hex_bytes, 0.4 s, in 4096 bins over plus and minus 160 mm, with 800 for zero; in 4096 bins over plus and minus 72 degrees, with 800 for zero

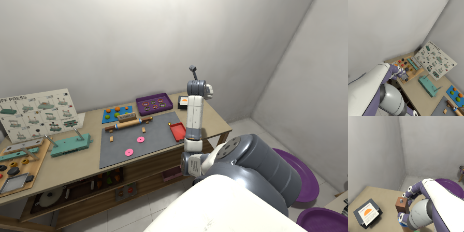R 152 408 645, -21 74 64, 95 -1 32, 17, tips 15 29 124, 24 61 126, 6 61 125, -10 43 56, -22 42 51. L -564 258 17, 17 58 80, 98 -18 -8, 96, tips 15 12 123, 21 -106 124, 4 -106 125, -13 -107 122, -28 -104 102. Base. Head -49 42. Camera 724, 0 67 74, 100 0 0

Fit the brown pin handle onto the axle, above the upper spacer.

7EC801818800800800D337F673F83280F86B81C7FE858821800800800800800800800800800800800800000800800800800800800800800800800800800800800800800800800800800
